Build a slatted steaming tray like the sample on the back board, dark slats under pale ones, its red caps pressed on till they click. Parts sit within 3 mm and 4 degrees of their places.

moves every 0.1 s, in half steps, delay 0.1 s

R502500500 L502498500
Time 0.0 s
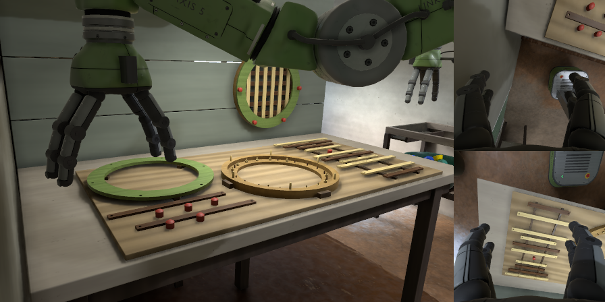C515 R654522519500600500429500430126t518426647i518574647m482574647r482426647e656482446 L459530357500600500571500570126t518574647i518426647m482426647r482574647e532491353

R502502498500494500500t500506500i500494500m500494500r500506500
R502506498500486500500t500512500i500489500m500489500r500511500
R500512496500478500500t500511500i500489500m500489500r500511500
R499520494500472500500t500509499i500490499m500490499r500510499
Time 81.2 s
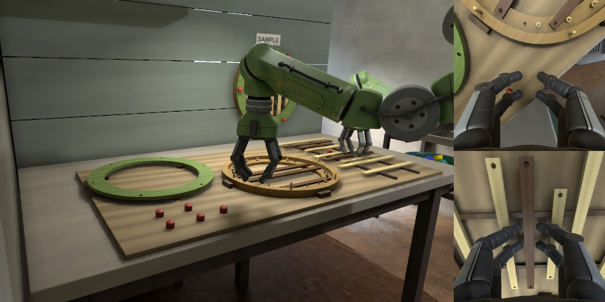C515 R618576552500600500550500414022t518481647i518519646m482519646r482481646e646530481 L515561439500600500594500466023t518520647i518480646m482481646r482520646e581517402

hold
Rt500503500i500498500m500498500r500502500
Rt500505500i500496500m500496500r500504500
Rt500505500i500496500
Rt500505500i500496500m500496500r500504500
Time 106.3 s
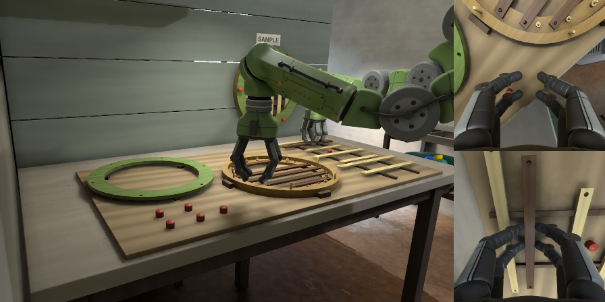C515 R592576596500600500550500414015t518486647i518516647m482516647r482485647e624512525 L515561439500600500594500466023t518520647i518480646m482481646r482520646e581517402

Rt500516493i500476489m500475488r500523489
R504488498
R504472496
R499454490i500478490
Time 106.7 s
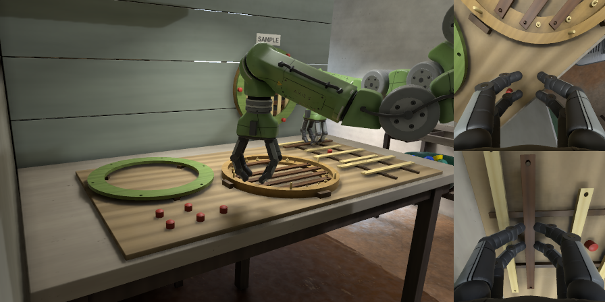C515 R592576596500600500550500414012t518486646i518515646m482514646r482486646e624512525 L515561439500600500594500466023t518520647i518480646m482481646r482520646e581517402

R492440481
R475444463
R458464434
R444484414
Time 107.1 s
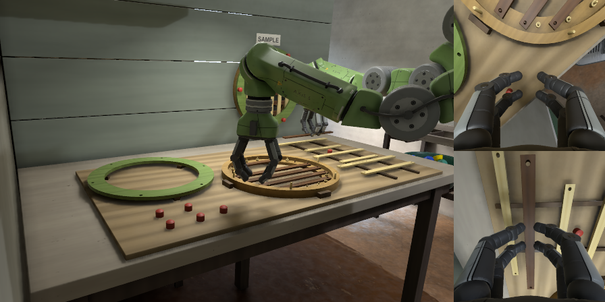C515 R589565592500600501550501414012t518486646i518515646m482514646r482486646e624509522 L515561439500600500594500466023t518520647i518480646m482481646r482520646e581517402

R438494405
R436498403
R436500403
R436498403
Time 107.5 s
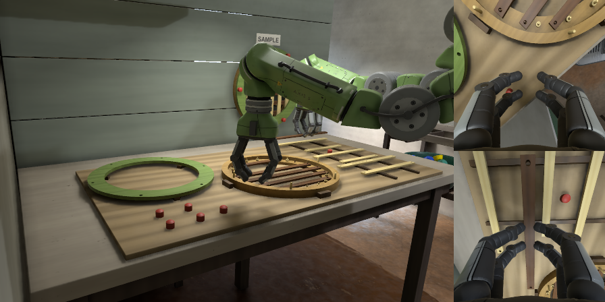C515 R577563573500600501550501414012t518486646i518515646m482514646r482486646e621514510 L515561439500600500594500466023t518520647i518480646m482481646r482520646e581517402

R438498403498498500500
R438498403
R436498403
R436498401
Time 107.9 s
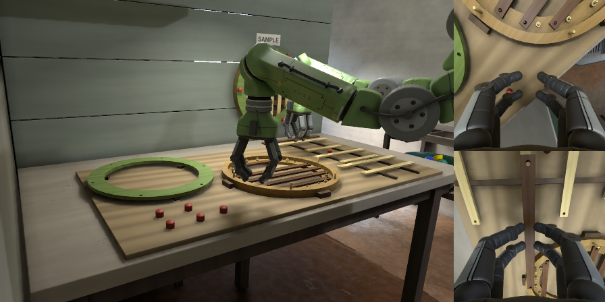C515 R563563553500600501551500414012t518486646i518515646m482514646r482486646e618517499 L515561439500600500594500466023t518520647i518480646m482481646r482520646e581517402

R438500403
R436498405
R438498405
R439496407
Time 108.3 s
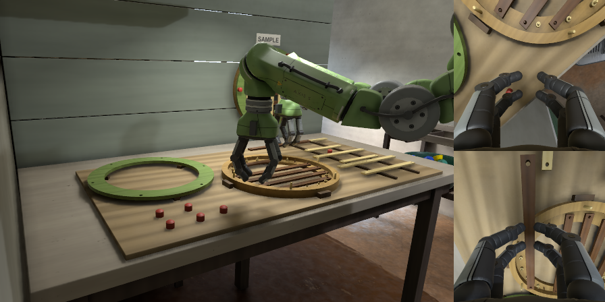C515 R550564532500600500551500414012t518486646i518515646m482514646r482486646e613519491 L515561439500600500594500466023t518520647i518480646m482481646r482520646e581517402

R443498412
R456504431
R475518457
R489526479
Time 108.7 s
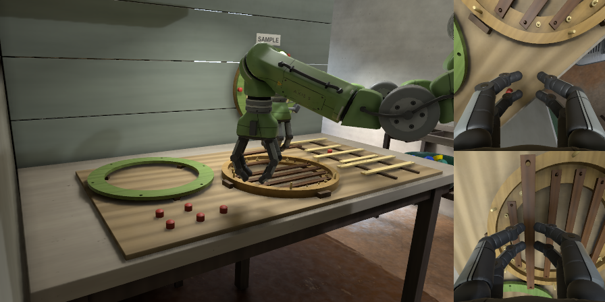C515 R538564514500600500551500414012t518486646i518515646m482514646r482486646e607519485 L515561439500600500594500466023t518520647i518480646m482481646r482520646e581517402

R499528492
R502520498
hold
hold
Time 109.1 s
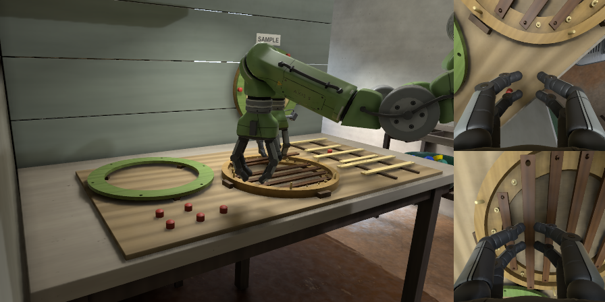C515 R536570512500600500551500414012t518486646i518515646m482514646r482486646e607522484 L515561439500600500594500466023t518520647i518480646m482481646r482520646e581517402

R502498498
hold
hold
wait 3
R502510498
